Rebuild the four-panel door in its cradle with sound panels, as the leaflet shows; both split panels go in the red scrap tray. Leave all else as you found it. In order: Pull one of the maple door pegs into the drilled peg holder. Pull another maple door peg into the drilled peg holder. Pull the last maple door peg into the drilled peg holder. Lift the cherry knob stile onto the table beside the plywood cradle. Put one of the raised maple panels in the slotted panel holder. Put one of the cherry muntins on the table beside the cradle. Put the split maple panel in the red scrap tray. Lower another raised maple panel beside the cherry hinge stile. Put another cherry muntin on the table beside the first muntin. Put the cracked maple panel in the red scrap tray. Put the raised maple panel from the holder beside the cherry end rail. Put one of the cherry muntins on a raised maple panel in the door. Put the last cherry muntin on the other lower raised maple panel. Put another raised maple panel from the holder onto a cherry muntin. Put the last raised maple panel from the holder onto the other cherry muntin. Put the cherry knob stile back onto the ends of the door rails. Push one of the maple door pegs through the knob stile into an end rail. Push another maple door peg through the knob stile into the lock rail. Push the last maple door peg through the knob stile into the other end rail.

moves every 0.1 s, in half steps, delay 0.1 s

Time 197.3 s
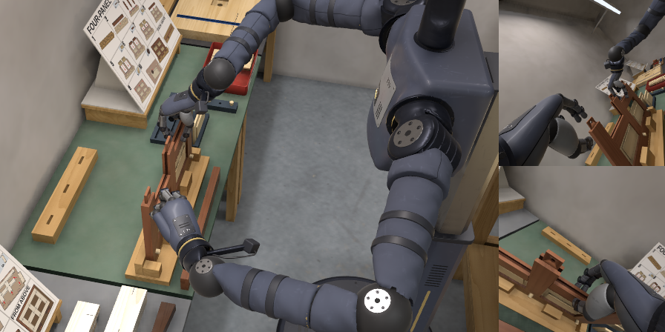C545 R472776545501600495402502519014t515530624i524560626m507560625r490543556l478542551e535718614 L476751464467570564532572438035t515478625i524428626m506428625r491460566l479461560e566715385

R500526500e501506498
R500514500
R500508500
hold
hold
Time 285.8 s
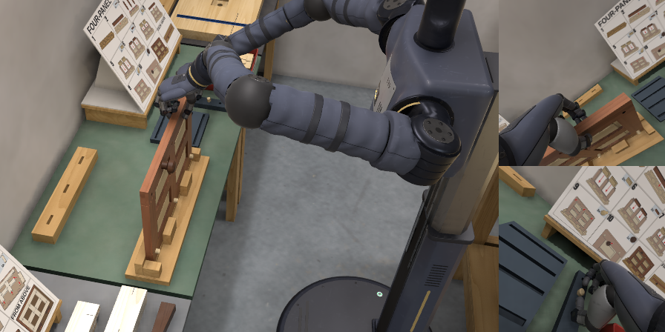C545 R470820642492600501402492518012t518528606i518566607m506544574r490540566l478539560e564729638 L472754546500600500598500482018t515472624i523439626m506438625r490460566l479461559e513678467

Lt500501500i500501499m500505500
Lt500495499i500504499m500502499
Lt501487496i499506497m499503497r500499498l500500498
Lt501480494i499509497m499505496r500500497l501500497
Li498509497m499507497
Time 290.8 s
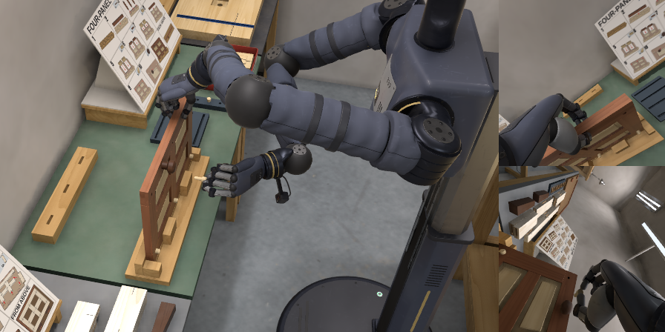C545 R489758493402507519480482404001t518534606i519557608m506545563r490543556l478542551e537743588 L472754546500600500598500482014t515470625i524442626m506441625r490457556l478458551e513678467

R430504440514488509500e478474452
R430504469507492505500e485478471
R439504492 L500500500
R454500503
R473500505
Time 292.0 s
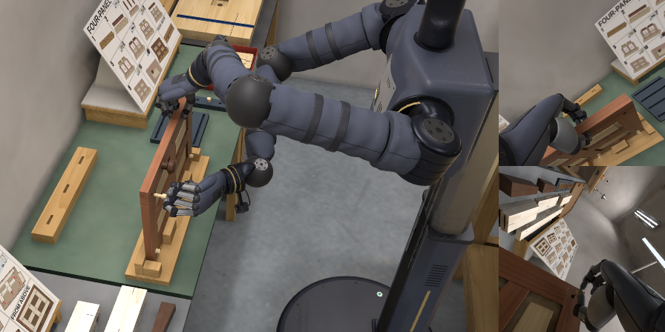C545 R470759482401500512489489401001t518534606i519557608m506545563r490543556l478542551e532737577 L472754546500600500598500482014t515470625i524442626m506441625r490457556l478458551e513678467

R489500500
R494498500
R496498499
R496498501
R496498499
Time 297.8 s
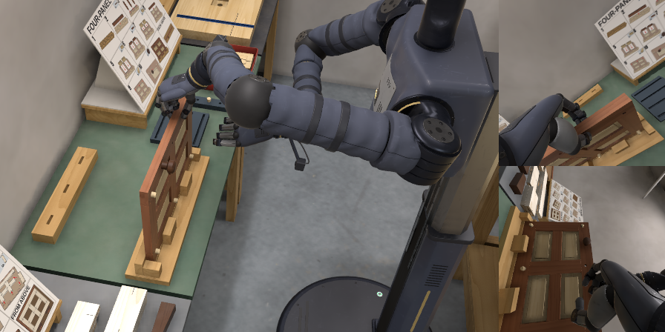C545 R499769545425553539436458435012t518527607i518566608m506543574r490540566l479539560e562749622 L472754546500600500598500482014t516470624i523441626m507441625r490457556l478458551e513678467

R497518605475520481500e551462573
R496518604477520481500e552458569 Lt502482494i498511496
R496518604477522481500e552452565
R493522606475522481500e549446559
R490524607475522481500e549444553
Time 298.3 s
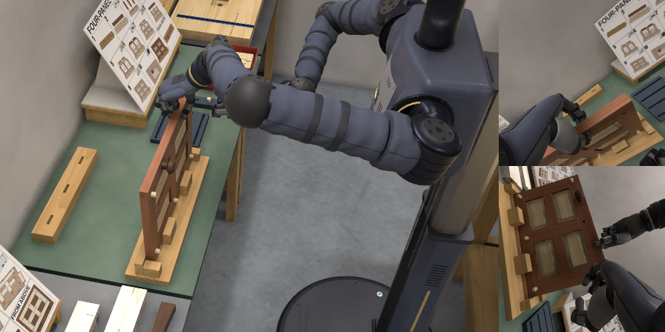C545 R499775574445575537418459460012t518527607i518566608m506543574r490540566l479539560e576737640 L472754546500600500598500482014t515470624i523441626m507441625r490457556l478458551e513678467

R487524605475522481500e547444546
R485524603475520481500e544444538
R485526603477520481500e538448532
R484530602477520481500
R481532603475520481500
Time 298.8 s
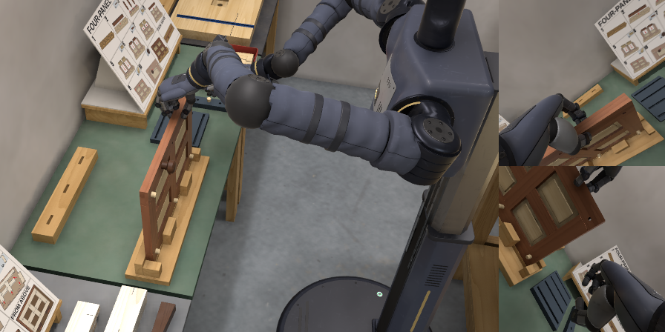C545 R497782599464589528407467483012t518527607i518566608m506543574r490540566l479539560e586725649 L472754546500600500598500482014t515470624i523441626m507441625r490457556l478458551e513678467

R480536601475520481500
R479540598474522483500
R479546598477522481500
R478554594479518482500
R477560583480516485500
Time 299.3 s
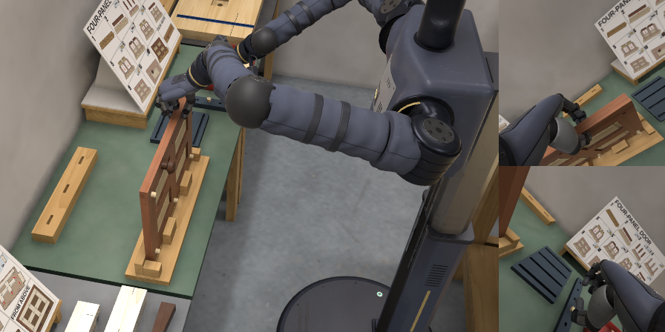C545 R491796629486599509402486510012t518527607i518566608m506543574r490540566l479539560e589718652 L472754546500600500598500482014t515470624i523441626m507440625r490457556l478458551e513678467

R481568566484512490500
R485570548491508495500e471522486
R493558525
R497540508
R503526499
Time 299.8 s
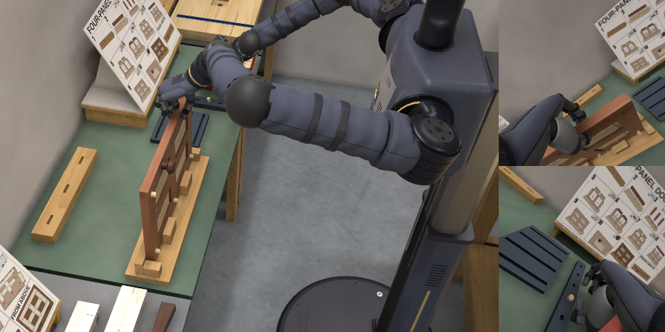C545 R488811640492600501402492517012t518527607i518566608m506543574r490540566l479539560e583723649 L472754546500600500598500482014t515470624i523441626m507441625r490457556l478458551e513678467

R503512499
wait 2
R500500500
hold
R500502500
R501510498
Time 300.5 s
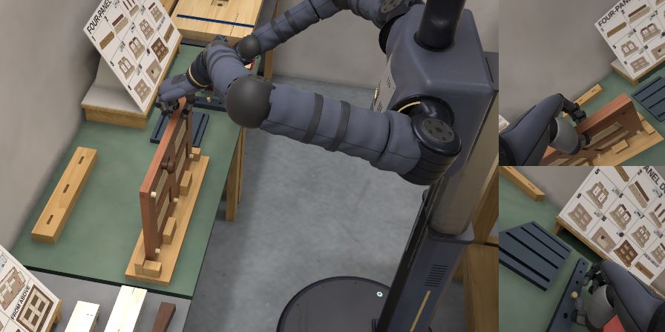C545 R488814640492600501402492517012t518527607i518566608m506543574r490540566l479539560e583725648 L472754546500600500598500482014t515470624i523441626m507441625r490457556l478458551e513678467

R501520498501500498500
R500524500
R500520500
R500516500
R500510500
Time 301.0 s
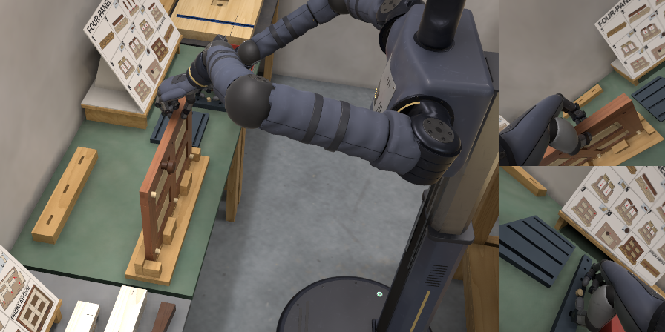C545 R488819639493600502402493517012t518527607i518566608m506543574r490540566l479539560e581728646 L472754546500600500598500482014t515470624i523441626m507441625r490457556l478458551e513678467

R500504500
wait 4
R501500498
hold
R501498498
hold
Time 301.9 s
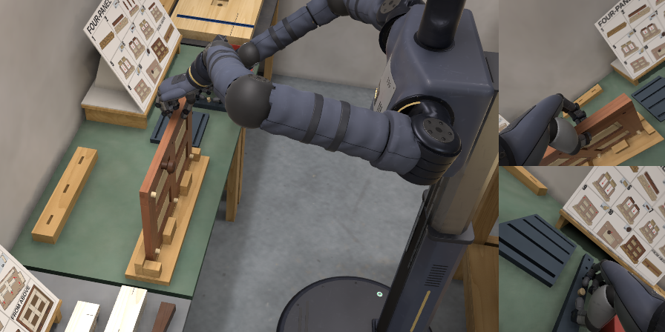C545 R488820639493600502402493517012t518527607i518566608m506543574r490540566l479539560e581729646 L472754546500600500598500482014t515470624i523441626m507441625r490457556l478458551e513678467

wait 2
Rt500505500i500495500
hold
Ri501495500
Ri501494500
Rt500501500
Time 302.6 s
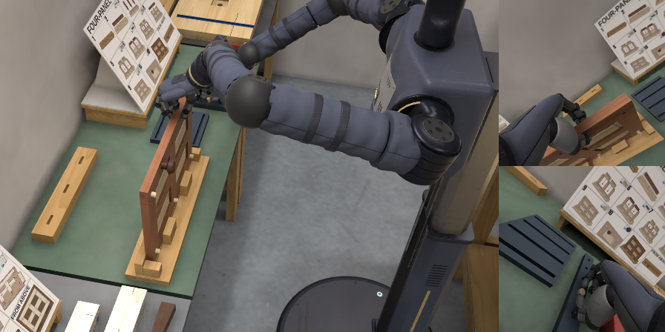C545 R488820639493600502402493517005t518532607i518561608m506543574r490540566l479539560e581729646 L472754546500600500598500482014t515470624i523441626m507441625r490457556l478458551e513678467

Rt500502500i500495500
Ri500499499
Rt500501498i500497498m500500499
Rt501503497i501495497m500500497r500500497l501500498
hold
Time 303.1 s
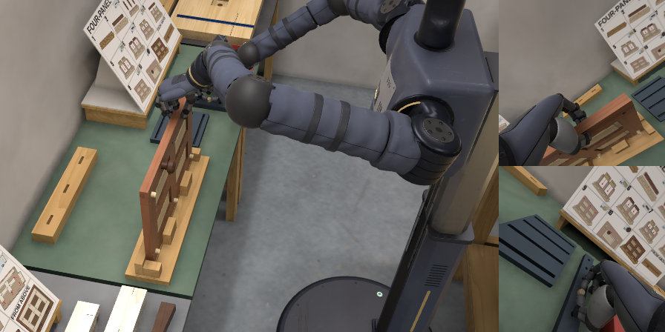C545 R488820639493600502402493517002t517533607i518557608m506543574r490540566l479539560e581729646 L472754546500600500598500482014t515470624i523441626m507441625r490457556l478458551e513678467

R500494500t500504498i501495498m500500497r500500497l501500497
R501482498m500500497r500500497l501500497
R501462498m500500497r500500497
R501442496m500500497r500500497l500500498
R503426484505496504500m500500497r500500497l500500498
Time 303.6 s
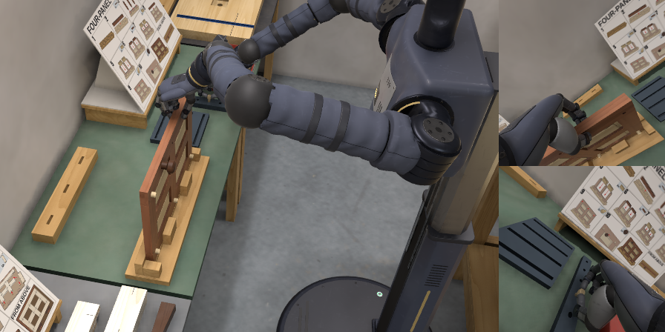C545 R488816639493600502402493518001t518534606i519557608m506543569r490540561l480539556e582726647 L472754546500600500598500482014t515470624i523441626m507441625r490457556l478458551e513678467

R510416465511490510500
R514420448516484514500i501494497m500500497r500501497l500501498
R517434438521482518500
R517446432523480519500
R516454429525480519500m500501498r499501499l500501499e511494504
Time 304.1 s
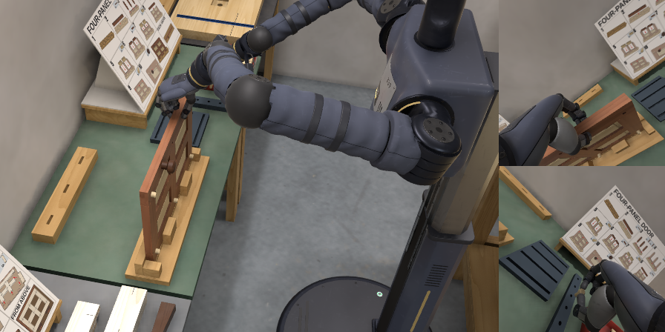C545 R491794627479597515402479503001t518534606i519557608m506544565r491541557l479540552e591719652 L472754546500600500598500482014t515470624i523441626m507441625r490457556l478458551e513678467

R515458427524480521500
R515462425523478521500 Lt501482494i499510497m499506498
R516466423523478519500m500501499r500501499l500501499
R517468421525480519500
R517470421524480521500
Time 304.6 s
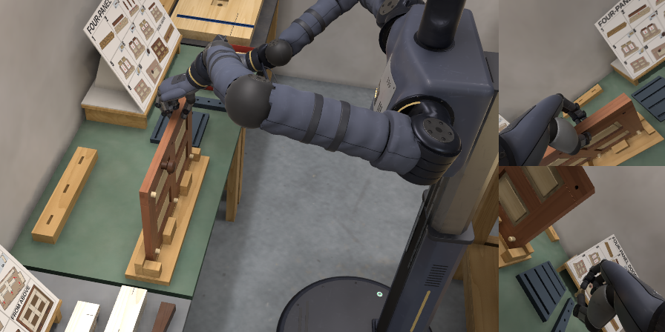C545 R494783610460587528409464480002t518534606i518557608m506545563r490542557l478541552e592720652 L472754546500600500598500482014t515469624i524441626m506440625r490457556l478458551e513678467

R517472421524480521500
R513474420523480521500e480532485
R513476420523480519500e475534481
R510478421525480519500e476538479
R510480421524480521500e475540474
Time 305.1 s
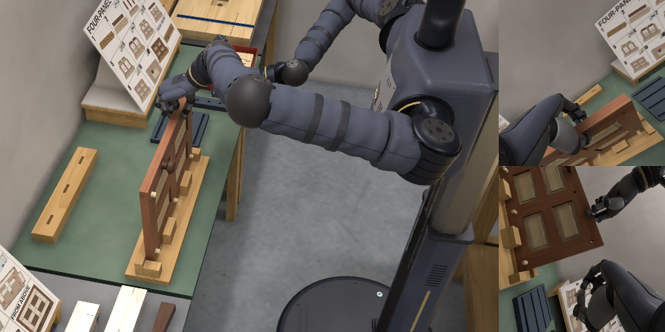C545 R497774586436567538424455452002t518534606i518557608m506545563r490542556l478542551e586731646 L472754546500600500598500482014t515469624i524441626m506440625r490457556l478458551e513678467

R511480419524480521500
R509482419525480519500
R507482420523480519500
R507482420523478521500
R504484421524478521500e468530465
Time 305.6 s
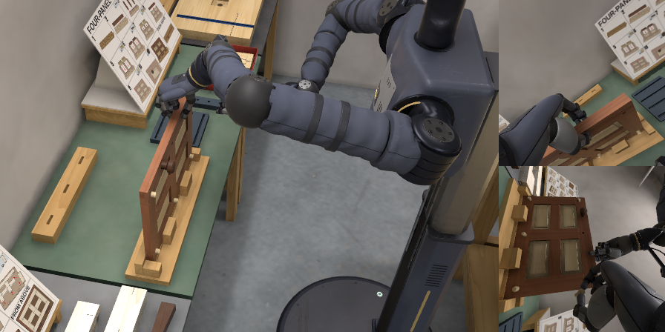C545 R499768566420547537442456431002t518534606i518557608m506545563r490542556l478542551e580740639 L472754546500600500598500482014t515469624i524441626m506440625r490457556l478458551e513678467

R500486420524480521500e462526463
R496486420524480521500e461524461
R494486420525478519500e461520461
R489486422523478519500e460514463
R482486424523480521500e456508462 Li498512496m500507497
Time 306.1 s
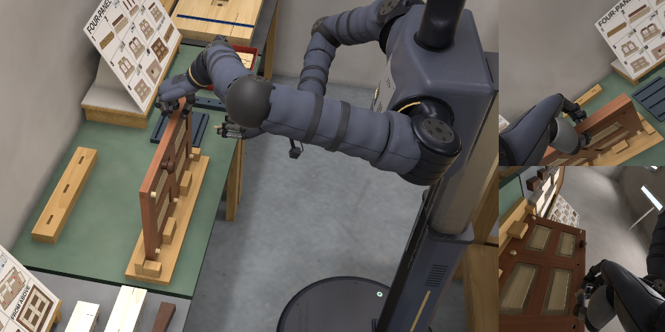C545 R497763541406519527468467411002t518534606i518557608m506545563r490542556l478542551e568749627 L472754546500600500598500482014t515469624i524441626m506440625r490457556l478458551e513678467

R469488426523480519500
R448488429521480518500
R438492447516484514500
R435494473510490508500
R445496494e472482490
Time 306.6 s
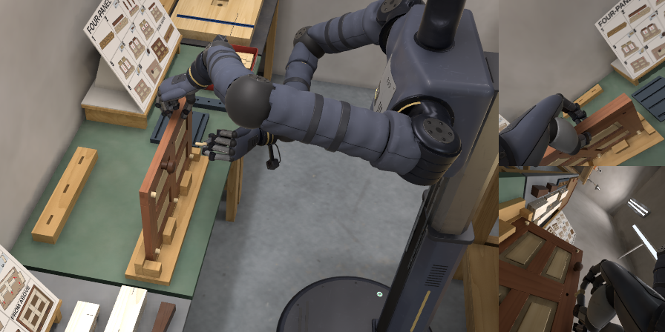C545 R485759523401500513487482403002t518534606i518557608m506545563r490542556l478542551e555748617 L472754546500600500598500482014t515470624i524441626m506440625r490457556l478458551e513678467

R459498503502498501500
R475500504
hold
hold
hold
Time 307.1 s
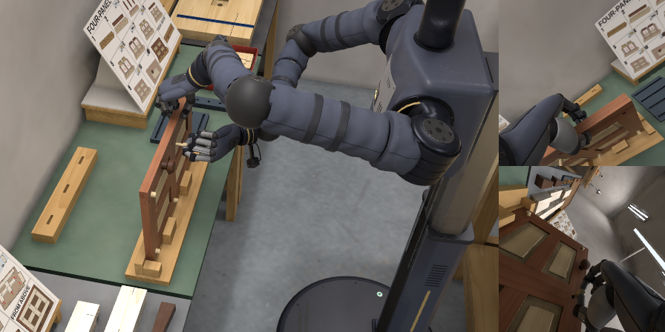C545 R477759523401499512489483402002t518534606i518557608m506545563r490542556l478542551e553746616 L472754546500600500598500482014t515470624i524441626m506440625r490457556l478458551e513678467

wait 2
R495502502500502500500
R490502505
R490500503498502499500t499502499i501494496r500501500
R494498500
R496498499
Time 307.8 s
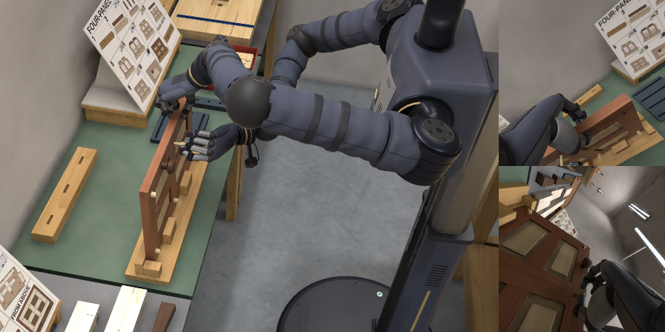C545 R475759524401499513488482402002t518534606i518557608m506545563r490542556l478542551e552746616 L472754546500600500598500482014t515470624i524441626m506440625r490457556l478458551e513678467

R496498499
hold
R496500499
R496500501
R495500502
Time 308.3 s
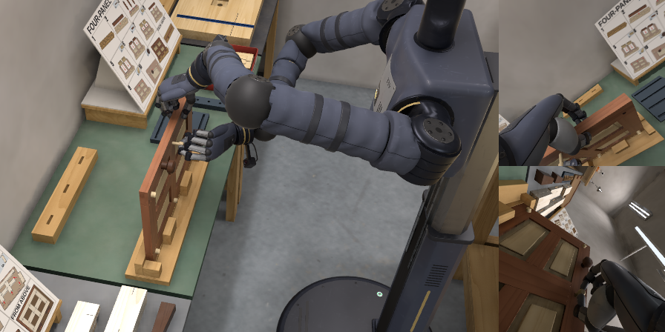C545 R474759524401499513487482402002t517534606i518557608m506545563r490543556l478542551e552746615 L472754546500600500598500482014t515470624i524441626m506440625r490457556l478458551e513678467

Lt502482494
hold
hold
R496500501
R489502500
R487502502
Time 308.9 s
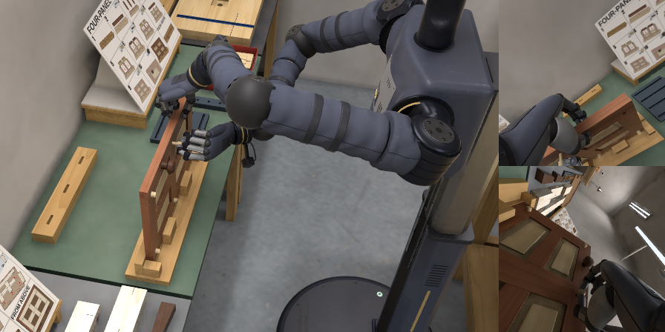C545 R473759524401499513487482402002t517534606i518557608m506545563r490543556l478542551e552746615 L472754546500600500598500482014t515470624i524441626m506440625r490457556l478458551e513678467

R489500502
R490500503
R493500502
R496500501
hold
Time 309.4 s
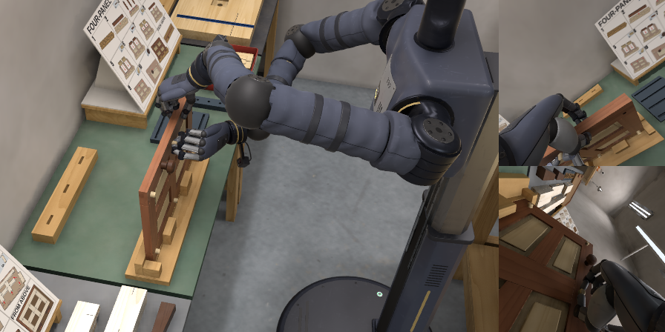C545 R470759525401499513487482402002t517534606i518557608m506545563r490543556l478542551e551745615 L472754546500600500598500482014t515470624i524441626m506440625r490457556l478458551e513678467

hold
Ri501495498
R503500499t500501500i500498499
Rt500499500i500501500
R504500499t500498500i500502500
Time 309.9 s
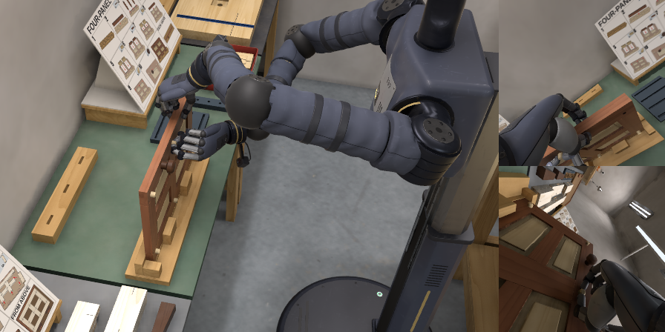C545 R470759525401499513487482402002t517534607i518557608m506545563r490543556l478542551e551745615 L472754546500600500598500482014t515470624i524441626m506440625r490457556l478458551e513678467

R506500500t500496501i500503500
R509500499t500496500i500504499
R512500502i499505500m500500501r500500501l500500501
R517500506t500500499m500499505r500497503l500499504
R514500513m500498507r500498506l500499503
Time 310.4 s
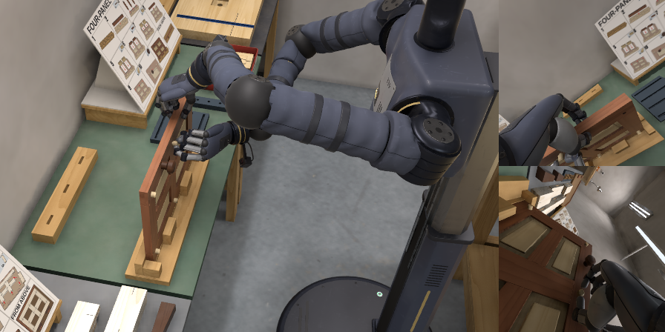C545 R472759525401499513487482402009t517529607i518562608m506545563r490543556l478542551e552746616 L472754546500600500598500482014t515470624i524441626m506440625r490457556l478458551e513678467

R508502520m500498508r500499504l501498505e507492517
R500500517t501500500m500500506r500500503l500500503
R497500509m500500504r500500502l500500503
R492500504r500500502l500500502
R489500502m500500502r500500502
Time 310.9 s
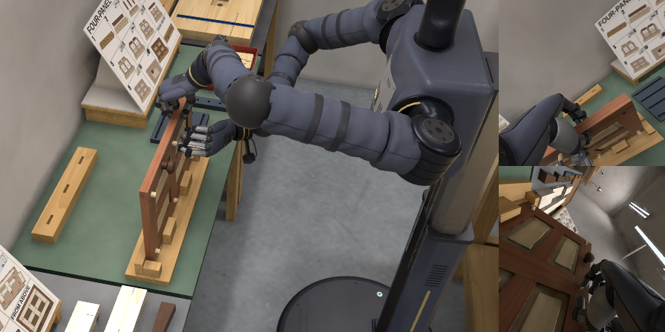C545 R474759529401499513487482402009t518530606i518564608m506543573r490541562l478540557e554744619 L472754546500600500598500482014t515470624i524441626m506440625r490457556l478458551e513678467

R491500501r500500502
R495500502r500500502l501500501
R495500502r500500502 Lt503483494i497513495
hold
Rl500499501
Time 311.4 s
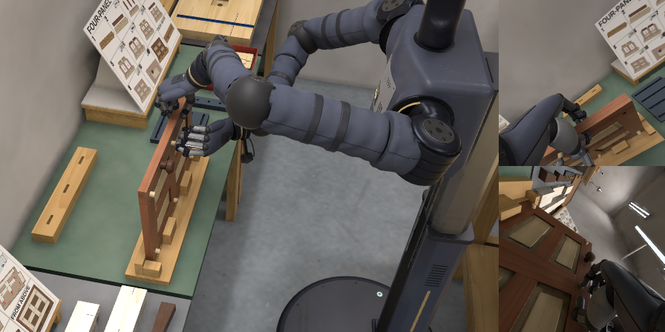C545 R473759529401499513488482402009t518530606i518564607m507543574r490541565l479540559e553744619 L472754546499600500598501482014t515469624i524441626m506440625r490457556l478458551e513678467

hold
Rt500498500i500503501
R501500503
R508500501i499504501
R520500496
R536500493
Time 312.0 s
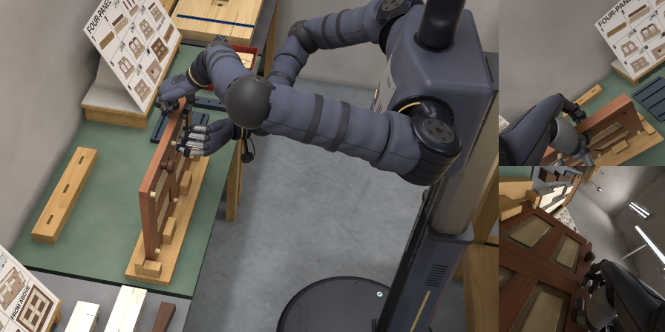C545 R473759529401499513488482402012t518528606i518566608m506543574r490541566l479539560e554744619 L472754546500600500598500482014t516470624i523441626m506441625r490457556l478458551e513678467

R563502496498502499500i500499500e520510509
R585502504495506496500e533516516
R586504528487512489500e545518524
R571508550481516483500e553514531
R555508561477520481500e552506533
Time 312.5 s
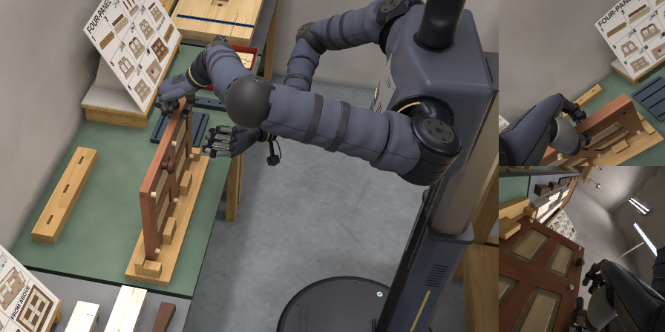C545 R493761532402506519480476405012t518528606i517567608m506543574r490541566l479539560e564748625 L472754546500600500598500482014t516470624i523441626m506441625r490457556l478458551e513678467

R540510567475522481500e548498533
R528512571475520481500
R523512574475520481500
R519512574475522481500
R514512575476522479500
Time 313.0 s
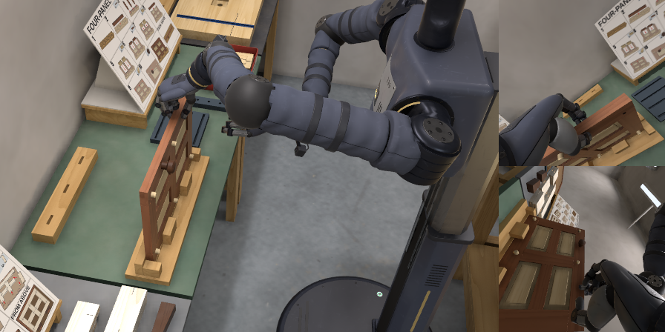C545 R503764552410531532457461418012t518528606i517567608m506544574r490541566l479539560e578745635 L472754546500600500598500482014t516470624i523441626m506441625r490457556l478458551e513678467

R512512576476520479500e534466537
R510516575477520481500e531460538
R507516577477522481500
R505516578476522479500
R503518577476520479500
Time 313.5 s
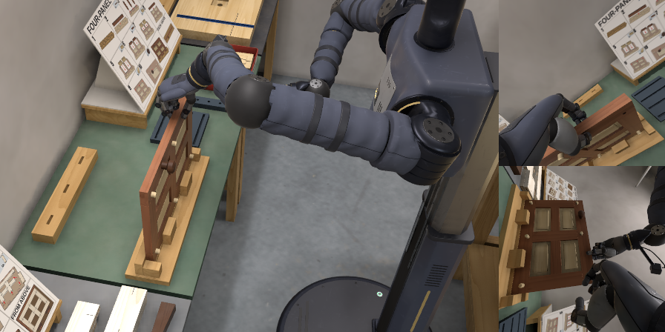C545 R506770573426555538435455439012t518528606i517567608m506544574r490541566l479539560e587735645 L472754546500600500598500482014t516470624i523441626m506441625r490457556l478458551e513678467

R503520577475520481500
R501522577475520481500
R498522578477520479500
R498524578477520479500
R499524576476520479500
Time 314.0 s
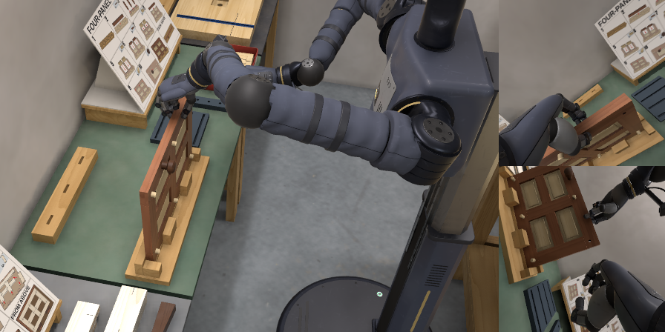C545 R507776595445576535417457464012t518528606i517567608m506544574r490541566l479539560e596721652 L472754546500600500598500482014t516470624i523441626m506441625r490457556l478458551e513678467

R497528577476522479500 Lt502482495i498511496
R495530576475520481500
R495532575475520481500
R496536573476520479500
R493540569476520479500
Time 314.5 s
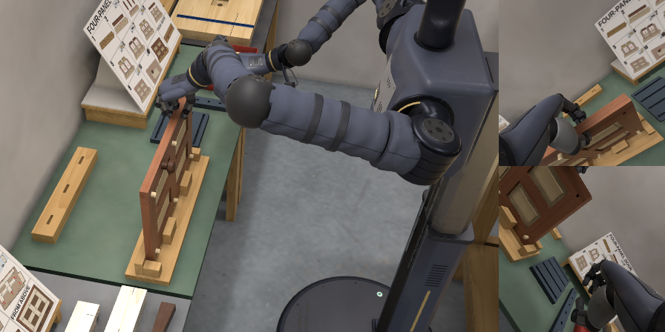C545 R507785613465591525406468488012t518528606i517567608m506543574r490541566l479539560e600713654 L472754546500600500598500482014t515470624i523441626m506441625r490457556l478458551e513678467

R493544568477520479500
R494552566477520481500
R494560561477520481500
R494570549480516485500e477522494
R496574535487510489500e471526492
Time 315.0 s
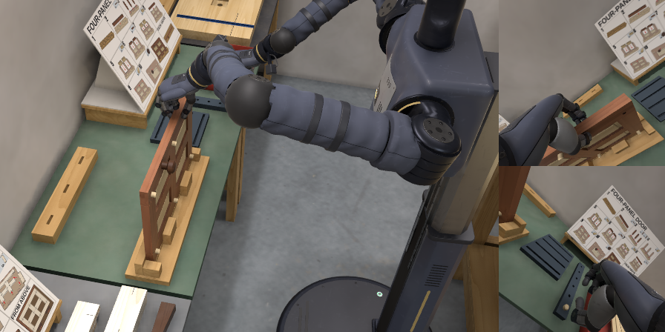C545 R506801633488599505402488514012t518528606i517567608m506544574r490541566l479539560e598714654 L472754546500600500598500482014t515470624i523441626m506441625r490457556l478458551e513678467

R497560520e480530491
R500542506499502497500
R502526501
R502512501
R501504498
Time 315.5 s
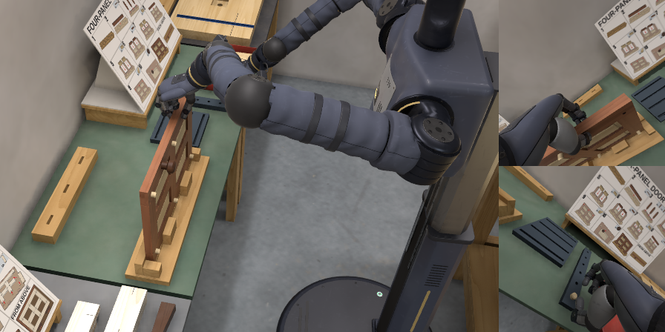C545 R506813636493600501402493517012t518528606i517567608m506543574r490541566l479539560e595719652 L472754546500600500598500482014t515470624i523441626m506441625r490457556l478458551e513678467

hold
hold
hold
R501510498
R501522498
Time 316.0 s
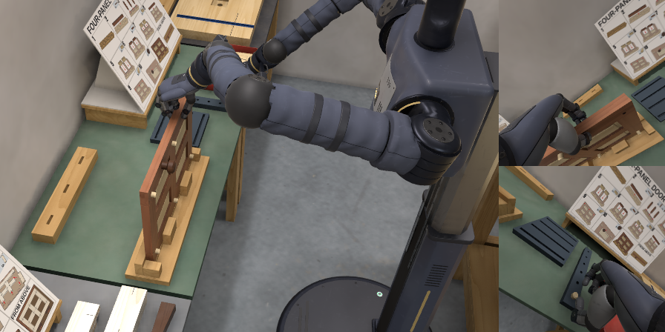C545 R506814636492600501402492517012t518528606i517567608m506543574r490541566l479539560e595720652 L472754546500600500598500482014t515470624i523441626m506441625r490457556l478458551e513678467

R500524500
R500520500
R500516500
R500510500
hold
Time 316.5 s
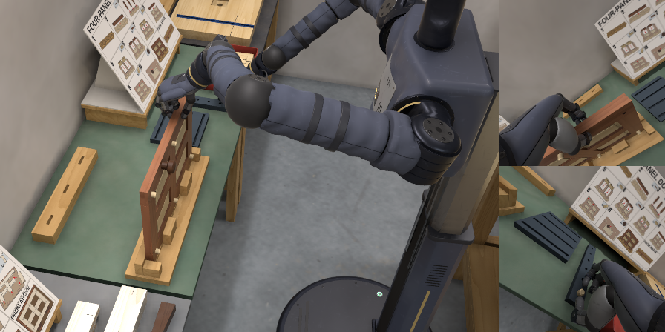C545 R506820636493600501402492517012t518528606i517567608m506543574r490541566l479539560e593724651 L472754546500600500598500482014t515470624i523441626m506441625r490457556l478458551e513678467

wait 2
Rt500505500i501495500
hold
Ri501495500
Ri501495500
Ri500495500
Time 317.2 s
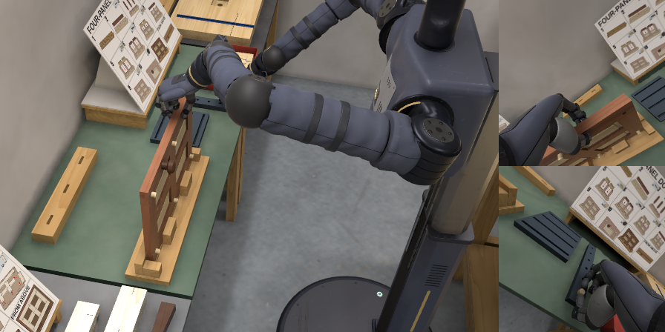C545 R506820636492600501402492517005t518532606i518562608m506544574r490541566l479539560e593724651 L472754546500600500598500482014t515470624i523441626m506441625r490457556l478458551e513678467

Rt500501500i500495500
Rt500503500i500495500
Rt500501499i500498499
Rt500503498i501497497m500500497r500500498l500501498
Ri501496497r500500497l501500497
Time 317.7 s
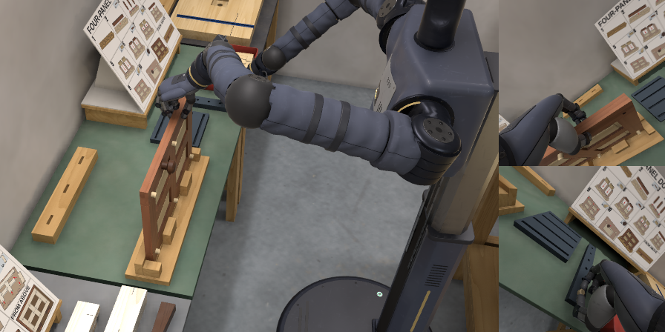C545 R506820636492600501402492517002t518533606i518557609m507543574r490541566l479539560e593724651 L472754546500600500598500482014t515470624i523441626m506441625r490457556l478458551e513678467

R500494500t500505498i501495498m500500497l501501497 Lt501482494i499511496
R501482498m500500497r500500497l501501497
R501464498502500501500m500500497r500500497
R501444496i501495497m500500497l500500498
R503432484506494506500m500500497r500500497l500500498
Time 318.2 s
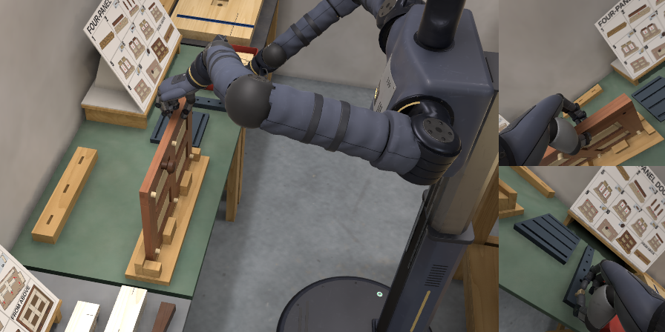C545 R506816636492600502402492517001t517534606i519557608m507544570r490541562l479540556e594721652 L472754546500600500598500482014t515470624i524441626m506441625r490457556l478458551e513678467

R509430467515486512500
R513438456522482516500m500500497r500501497l500501498
R511450455523480519500
R509460455523480519500m500500497r499501498l500501498
R510464453523480519500
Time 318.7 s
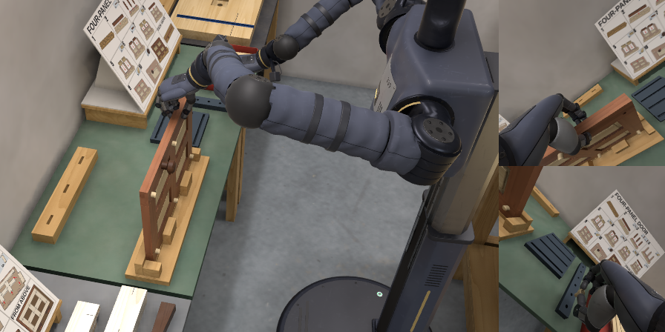C545 R508799628480597515402479503001t517534606i519557608m507544565r490541558l479541553e600713654 L472754546500600500598500482014t515470624i524441626m506441625r490457556l478458551e513678467

R511464451525478519500
R511466451525478519500t501504498m500501499r500501499
R509468450524480517500
R509470450524480517500
R509472450525480519500
